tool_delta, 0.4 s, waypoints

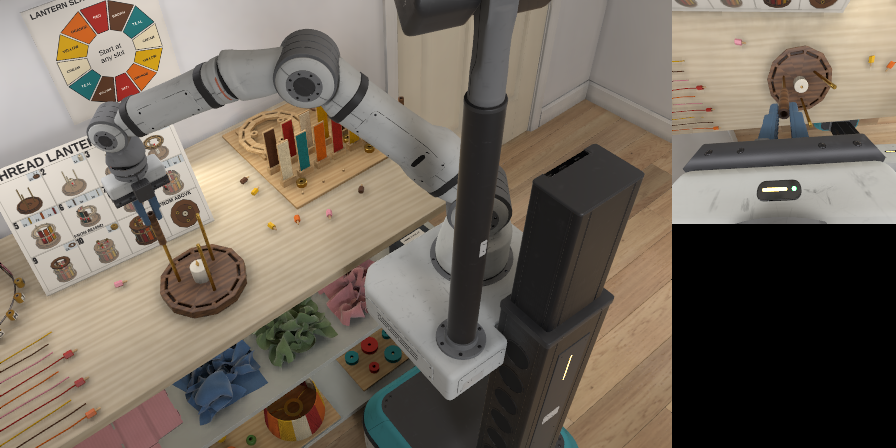R -447 857 873, 0 100 1, 81 -1 58, 14. Base. Camera 1092, -6 72 69, 100 9 0

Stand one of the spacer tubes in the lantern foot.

R499499584500500500486
